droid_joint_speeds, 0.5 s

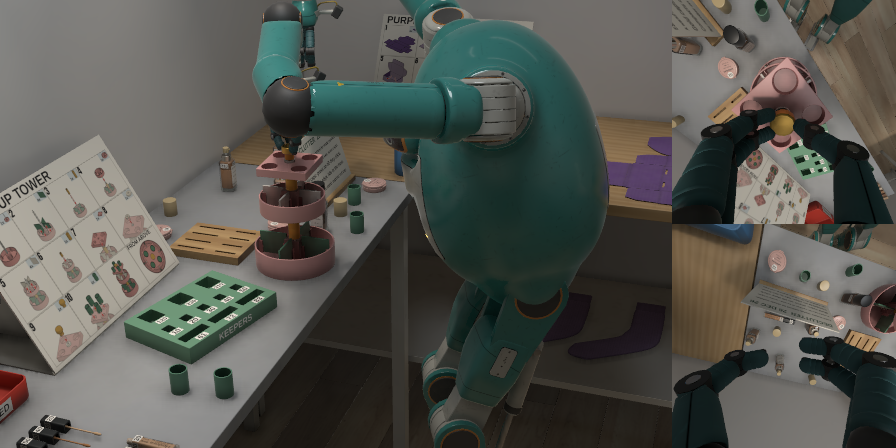R joints 96 100 -59 122 116 -100 -39, 342 -335 307, -1 0 -100, 5 100 0, 30, tips 0 -24 130, 12 23 131, -12 23 131. L joints 102 40 -60 108 -80 102 -151, 377 19 256, 1 0 -100, -46 89 0, 18, tips 0 19 145, 12 -17 146, -12 -17 146. Torso joints 468. Base. Camera 293 1791 914, 0 -91 -42, -100 2 -4

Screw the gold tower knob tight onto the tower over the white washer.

[0.00, 0.00, 0.00, 0.00, 0.00, 0.00, 0.00, 0.77, 0.000, 0.000, 0.000, 0.000, 0.000, 0.000, 0.000, 0.000, 0.000, -0.01, 0.00, 0.01, 0.00, 0.00, 0.00, -0.11, 0.79, 0.000, 0.038, 0.013, 0.000, -0.030, 0.008, 0.000, -0.033, 0.010, 0.000, 0.000, 0.000, 0.000]
